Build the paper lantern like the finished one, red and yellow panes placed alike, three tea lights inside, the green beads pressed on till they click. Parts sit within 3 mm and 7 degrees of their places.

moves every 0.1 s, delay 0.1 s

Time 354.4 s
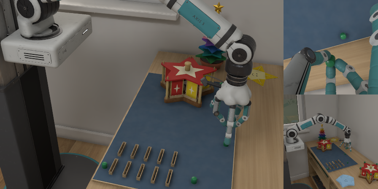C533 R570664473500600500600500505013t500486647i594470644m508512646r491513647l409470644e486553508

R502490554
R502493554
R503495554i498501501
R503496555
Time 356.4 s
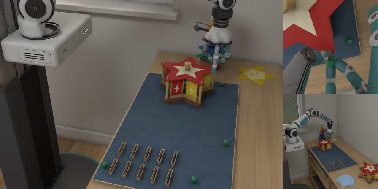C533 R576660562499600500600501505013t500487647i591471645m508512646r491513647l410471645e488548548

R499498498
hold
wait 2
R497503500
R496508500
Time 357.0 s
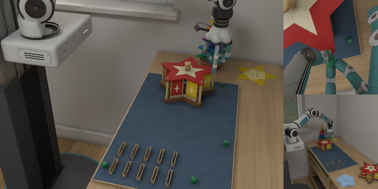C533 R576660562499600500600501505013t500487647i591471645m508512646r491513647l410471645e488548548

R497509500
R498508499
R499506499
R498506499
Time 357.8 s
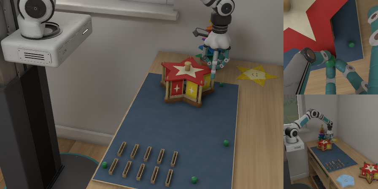C533 R576666562499600500600501505013t500487647i591471645m508512646r491513647l410471645e489551548

R498499500
hold
hold
hold
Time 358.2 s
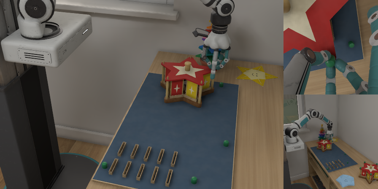C533 R575666562499600500600501505013t500487647i591471645m508512646r491513647l410471645e489551548

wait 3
Rt500505498m498497499r503496498
Rt500499500m500499500r500499500
Rm500501500r500501500
R498500499r499501500
Rt500499499m501501499
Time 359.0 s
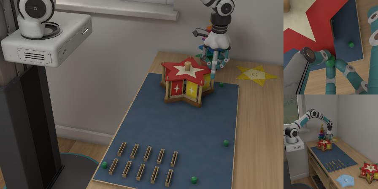C533 R575666562499600500600501505016t500485647i591471645m509513647r490514647l410471645e489551548

Rm501501499r499501499
Rt500495500i501500499m503504499r497503499l498500499
Rt500495500i511496493m503504500l488496493
Ri516495490r498502500l485495491
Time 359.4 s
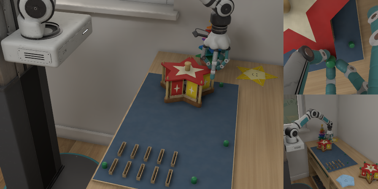C533 R575666562499600500600501505020t500483646i591471645m510515646r489516646l410471645e489551548

Ri517494488m501501501l482494488
Ri512496491r501500500l488496491
Ri508497493l491497493
Rl495498495
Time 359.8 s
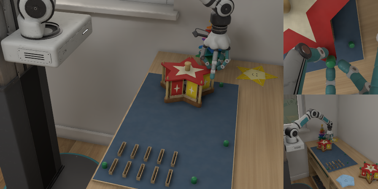C533 R575666562499600500600501505025t500480646i609465633m512517647r488517647l392465633e489551548

hold
hold
R499494499i501500499
R499490499t500501500m499499500r500499500l499500499
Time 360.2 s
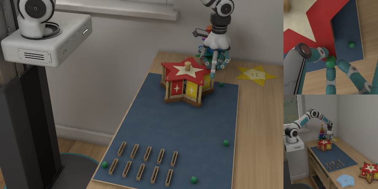C533 R575666562499600500600501505025t500480646i612463630m512517647r488517646l388464630e489550548

R499487499t500504500m497496500r502496500
R499487500
R499490500t500504500m497496500r503496500
R499494499t500504500m497495500r503496500
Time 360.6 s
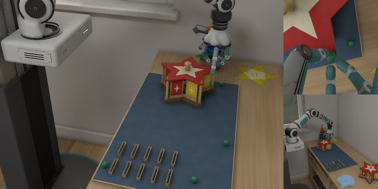C533 R575661562499600500600501505018t500483646i612463629m510514647r490514647l387464629e488548548

R499497499t500504500m497496500r503496500
Rt500504500m497495500r503496500
Rt500505500m497495500r503496500
R499501499t500504500m496495499r503496499
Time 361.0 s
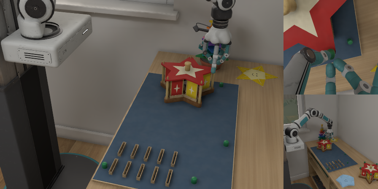C533 R575661562499600500600501505008t500488646i612463629m507509647r492510647l387464629e487548548

R499503499t500505500m495494501r504495499
R499503499t500505500m495495501r505495501
R498503500t500505500r505495502
R498505500t500505497i500500501m493493497r505495497l500500501
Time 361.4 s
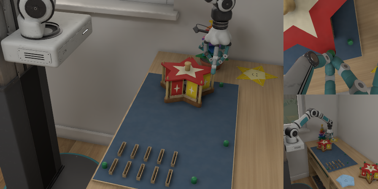C533 R576662562499600500600501505001t500493647i612463629m506506650r493507649l387464629e488549548

R498508499t500516489i497501503m486484489r512487487l502500502
R498511499t500512493i494502505m489489493r510491491l506502505
R497512499t500522485i492503507m482480484r516483484l506502505
R497514499t500532473i494502505m475470472r522474474l506502505
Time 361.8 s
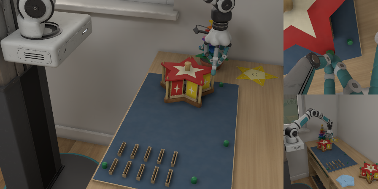C533 R576663562500600500600500505000t500494646i607465634m506503650r493505648l391464632e488550548

Rt500533470i496501503m474468469r523472471l506502505
Rl506502505
Ri499500501l506502504
Rt500532471l506502504
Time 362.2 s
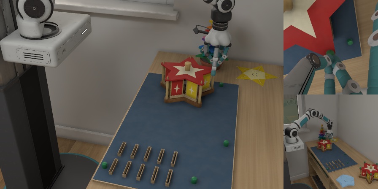C533 R576663562500600500600500505000t500495646i600467640m505503650r493505648l397467637e489550548

R497513499l506502504
R497503499l507502504
R497492497500501501500i499500500l507502504
R496486484500505501500t500531473l506502503
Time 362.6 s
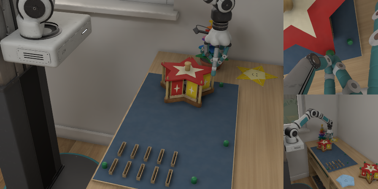C533 R576662562500600500600500505000t500497645i600467640m505503650r494504648l404469642e488549548

R496484468500510500500t500530473m475470471r522474472l504502502
R496488455500513500500t500520483i504499497m483481483r516483482l497499498
R497494447500515500500t500499496i510497493m495498493r503500494l486495491
R497498444500516500500t500484502i512496491m506513497r493515501l483494489
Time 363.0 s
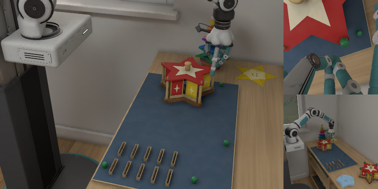C533 R575658547499600500599501490000t500496644i600467639m505503650r494504648l407470643e486545540

R497500444500517500500t500482503i510497491m508515499r493515501
R497501444500516500500m509516501r494512501l490497492
R497502444500516500500t500493501i503499497m505508500l494498494
R497504444499516500500i504499496r499501499
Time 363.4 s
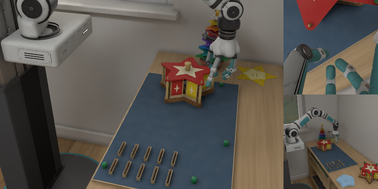C533 R574658523499600501594501466026t500479647i609464633m513517648r488517647l391464632e486545529

R497506444499516500500i504499496
R497509444500516499500l499500499
R497513445500516499500l500500501
R497518448499516500500
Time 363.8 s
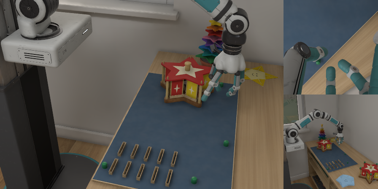C533 R573662499499600501583501444027t500478646i610465632m513517647r487518647l388463629e487550517

R497524451499517500500l499500500
R497532457499517500500
R498538465500516500500
R498538479500513499500
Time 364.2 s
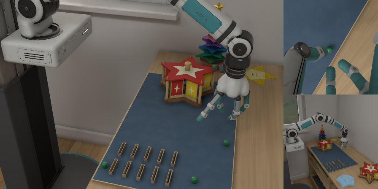C533 R573674480499600500567501426027t500478646i609465632m513517647r487518647l387463629e490562508

R498531490499509499500
R499516497499505499500
R499505500
hold
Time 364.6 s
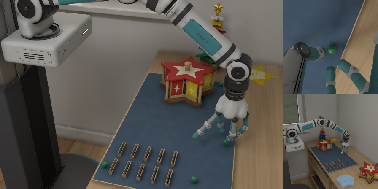C533 R573685475499600500557500418027t500478646i609465632m513518647r487518647l387463629e491568506

hold
hold
hold
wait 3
R501504500
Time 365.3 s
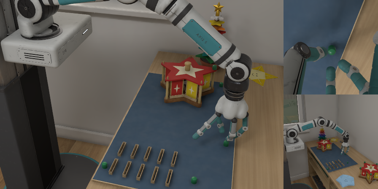C533 R573685476500600500557500418027t500478646i609465632m513518647r487518647l387463629e491568506

R502509501
R501514501
R499515500
R499513499
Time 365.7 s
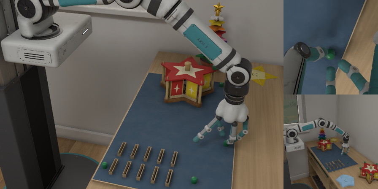C533 R573690476499600500557500418027t500478646i609465632m513518647r487518647l387463629e493573506

R499509499500500500500
R498505500
R499502500
hold
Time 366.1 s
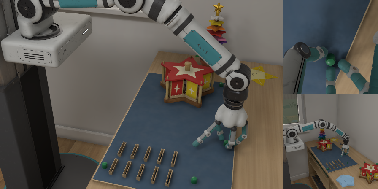C533 R573693476499600500557500418027t500478646i609465632m513518647r487518647l387463629e493575506

hold
Rt500501500m499499500r501499500
Rt500505500m497496500r503496500
hold
Rt500505500m497496500r503496500
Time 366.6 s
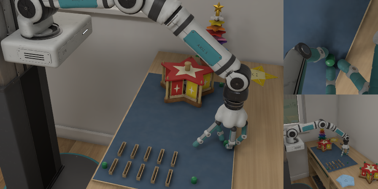C533 R573694476499600500557500418021t500482646i609465632m511515647r489515647l387463629e493575506

Rt500505500m497496500r503496500
Rt500505500m497496500r503496500
Rt500499500m497496500r500499500
Rt500502499m499498499r501498499l501500500
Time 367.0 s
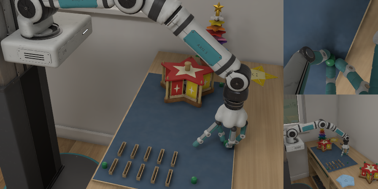C533 R573693476499600500557500418015t500484647i609465632m509512648r491513648l387463629e493575506

Rt500505497i502499498m497496497r503495497l502500502
Rt500510495i499500501m496495496r505494496l505501504
Rt500508496i496501504m497496497l506502505
Ri495502504r504495497l507502506
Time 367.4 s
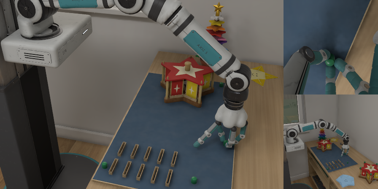C533 R573694476499600500557500418013t500485647i608465634m508511647r491512647l393465635e493575506

Rt500506497i494502504l504502504
Ri495502504l502501502
Ri494502504
R499497500i494502504
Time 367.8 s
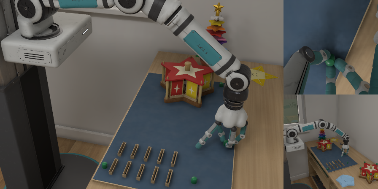C533 R573694476499600500557500418013t500485647i601467639m508511647r491512647l398467639e493575506

R498487501i497501502l501500501
R498475502500501500500i497501502
R497463507500503500500
R496456515500504500500
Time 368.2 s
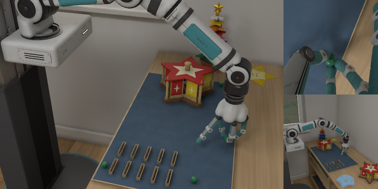C533 R573684477499600500556500417013t500485647i597469642m508511647r491512647l400467640e492568507

R494456524500504500500
R491462532500504500500
R489469539500504500500
R488474543501504500500t500507496i499500500r503494496l501501501
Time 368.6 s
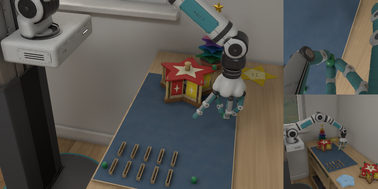C533 R570668490500600499551499414013t500485647i596469642m508511647r491512647l399467639e487551515

R487480546501504501500
R487485547500504501500i499500501
R487489548500504500500t500508496i497501501m497495497r504493496
R487491548501504500500i497501501
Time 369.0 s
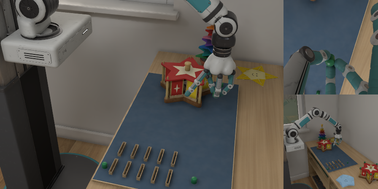C533 R565661511500600499545500411013t500485646i595469643m508511647r491512647l400468640e482540525

R487493548501504500500i501500499
R487495546500504500500i498501501
R488497539500503500500i497501502
R491499528501502500500i496501502r504494497
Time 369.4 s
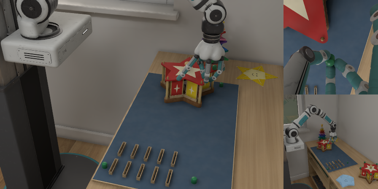C533 R560660530500600499540499409013t500485646i592470644m508511647r491512647l400468640e479534534

R495499514
R498499504
hold
Rt500506497m497496498
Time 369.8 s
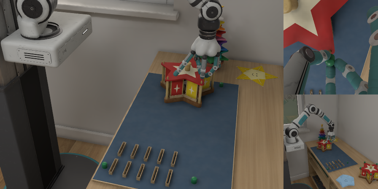C533 R559660534500600500540500408013t500485646i590471645m508511647r491512647l400468640e478534535

R498500499
R498504499
R498508498l499499499
R498509498
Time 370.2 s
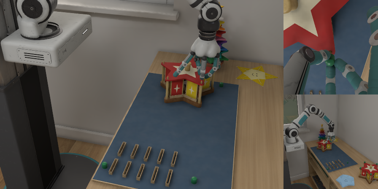C533 R558662534499600500540500408013t500485646i590471645m508511647r491512647l400468640e479535535

R499507499
R499506499
R499505499
R498504499
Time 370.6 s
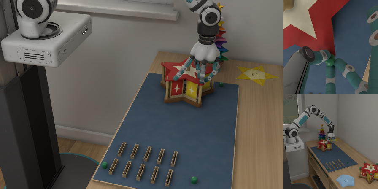C533 R558665534500600500540500408013t500485646i590471645m508511647r491512647l402468641e480536535

R499503500
hold
hold
Rt500505498m498497498r503496498l498500499
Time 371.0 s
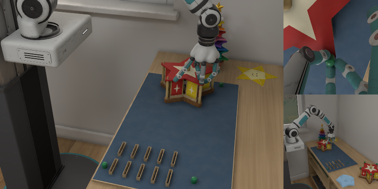C533 R558666534500600500540500408013t500485646i590471645m508511647r491512647l402468641e481537535

Rt500502499m499499499r501499499l499500500
Rt500499500m500501500r500501500
hold
Rt500499500m501501500r499501500
Rt500499500m501501500
Rt500497500m502502500r498502500l499499499
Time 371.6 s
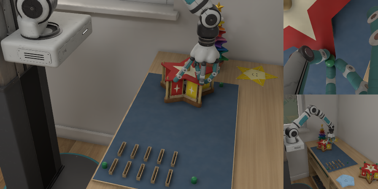C533 R558666534500600500540500408016t500483647i590471645m509513647r490514647l403468642e481537535

Rt500496500m503503500r497503500
Ri507498496m503504500r498503500l495498496
Ri513496492m502503500l491497493
Ri515495491l487496490
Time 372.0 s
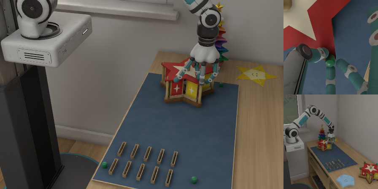C533 R558666534500600500540500408024t500480647i593470644m512516647r488516647l403468642e481537535

Ri514495490l487496490
Ri511496491l491497493
Ri505498495l495499496
Ri503499498l496499496
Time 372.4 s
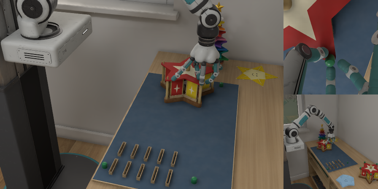C533 R558666534500600500540500408025t500479647i607465635m512517647r488517647l392465634e481537535

R498498499l496499496
R498494499i504499497l496499496
R499490499t500502500i505499495m499498500r502498500
R499489500t500506500i504499496m497496500r503495500
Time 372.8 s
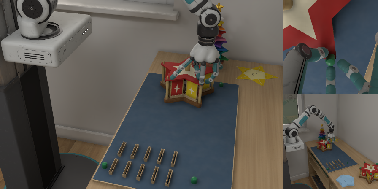C533 R558665534500600500540500408025t500479647i610464632m512517647r488517647l389464630e480536535

R499490500r503495500
R498492500t500506500m496495500r504495500
R499494500t500506499m496495499r504495499
R499496500t500506499m496495499r504495499
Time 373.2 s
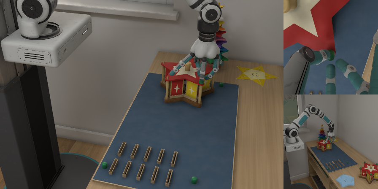C533 R558661534500600500540500408014t500486647i610464632m509512647r491512647l388464629e479534535

R499498499t500505500m496495500r504495500
R499500499t500504500m497496500r503495500
R499502499t500504500m496496499r504495501
R499503499m495494501r505495501
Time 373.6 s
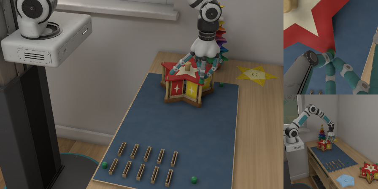C533 R558661534500600500540500408003t500492647i610464632m507508648r493507648l388464629e479534535

R499503499t500509495i502499498m493492495r508492494l502500502
R499503500t500521485i499500500m486483485r516481484l504501504
R498505500t500525481i495502504m483480479r519478480l506502505
R498507500t500518488i491503507m487486486r515483487l506502505
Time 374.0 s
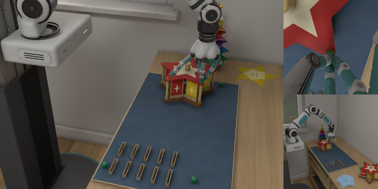C533 R558662534500600500540500408000t500496645i608465634m506505648r494505649l390464631e479535535

R498510500t500517488i495502504m486485486l506502505
R499513500t500517488i501500500m486484486r515481486l506502505
R499515500t500518487m485483485r516481484l506502504
Rm485482484r517480483
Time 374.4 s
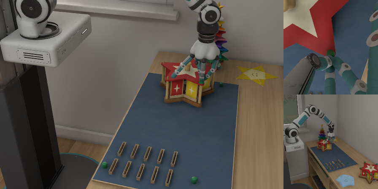C533 R558663534500600500540500408000t500497644i600468640m506505648r494505650l397466637e480536535

Rt500519486r517479483l502501501
Rt500520485i499500500m484481483r517479482l503501502
Rm484481482r518478481l504501502
R499513500t500521484i498501501m483480482
R499504500t500522483i496501503m483480481r519477480
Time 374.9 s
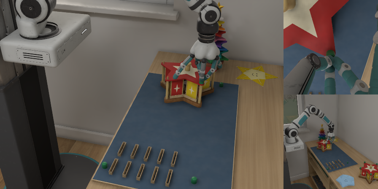C533 R558663534500600500540500408000t500497644i601467639m506505648r494505650l403468641e480536535

R498494498500500501500t500522482i495502503m483479480r519476479l501501501
R496485488500497501500t500523481m482479479l501501501
R494480476500493500500i498500501m482479480
R491484461500490499500t500513488i504498497m488486486r513484485l496499498
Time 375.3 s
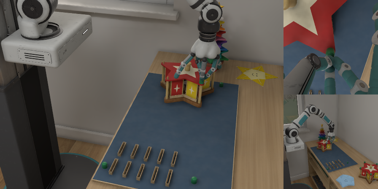C533 R558659531499600500543500410000t500498644i596469642m506505647r495505649l405469642e477533533

R489491451500488500500t500495498i511496492m498501495r501502496l488496492
R489495447500487500500t500482502i514496490m507513500r495510496l487496491
R489497447500486500500t500482503i513496490m507513500r493514498l488496491
R489498447500487500500t500485504r494512500l491497492
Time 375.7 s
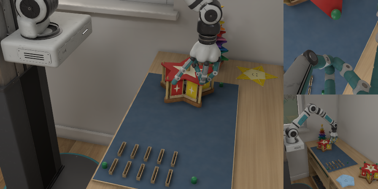C533 R554656510500600500558500419007t500488644i607465634m508510645r493508646l394466635e474531523

R489499447500487500500m503505501
R490500447500487500500l498499498
R489501447500487500500l497499497
R489502448499487500500
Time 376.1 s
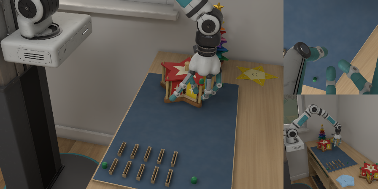C533 R550656488499600501573501432028t500478646i612464630m513518647r488518647l390464632e473532513

R489503448499487500500
R489506448500487500500
R489509448500487500500
R490511449499487500500
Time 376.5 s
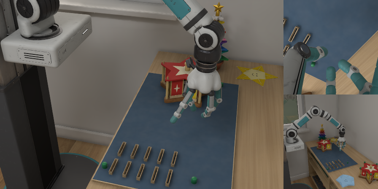C533 R546658465499600501585501447028t500478647i612464630m513518647r487518647l389464631e472537502

R490515450499487500500
R490521453499487500500
R490527457500487500500
R492534464500487500500
